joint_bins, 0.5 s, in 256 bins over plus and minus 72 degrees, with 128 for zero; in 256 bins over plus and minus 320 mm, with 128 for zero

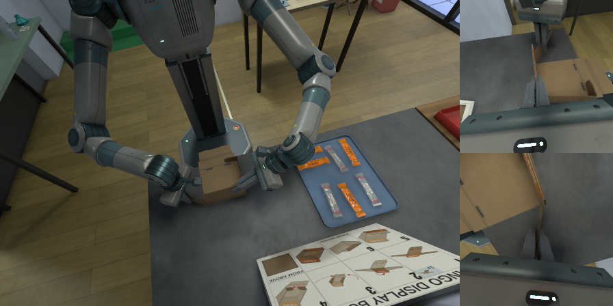R joints 51 24 -60 89 -124 100 -6, 617 -136 24, -3 0 -100, 86 -52 -3, 7. L joints 52 30 -58 80 -82 65 -59, 658 45 94, -3 -75 -66, -100 1 3, 2. Torso joints 754. Base. Camera 929 30 763, -53 4 -85, 25 96 -11

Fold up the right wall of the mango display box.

127 123 124 134 127 130 204 17 128 128 128 128 128 128 128 1 128 128 128 128
